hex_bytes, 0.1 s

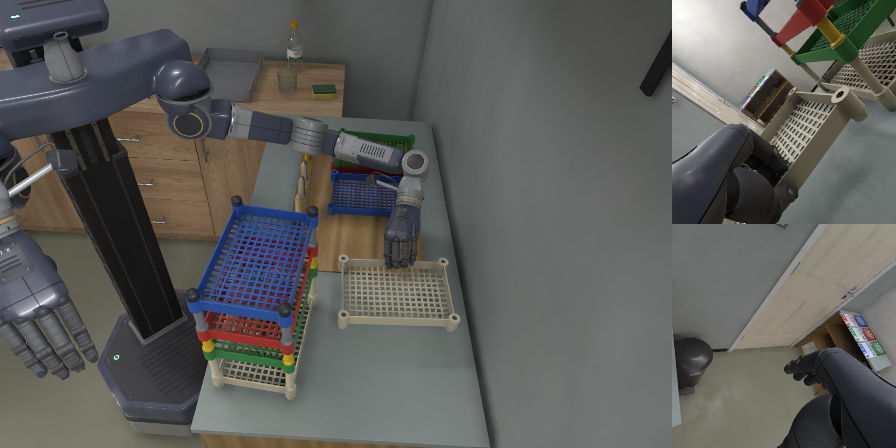R -320 512 318, 0 100 0, 67 0 -75, 96, tips 15 -12 123, 21 106 124, 4 106 125, -13 107 122, -28 104 102. L 168 830 704, 2 93 -37, 36 33 87, 0, tips 17 -42 123, 21 -55 125, 4 -49 125, -12 -46 121, -28 -50 110. Base. Camera 945, 3 71 71, 100 -4 0

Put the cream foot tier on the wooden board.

8008008008008008000008008008008008008008008008008008008008008008008438BD7C37FC80880CFFF800800800800800800800800800800800800800800800800800800
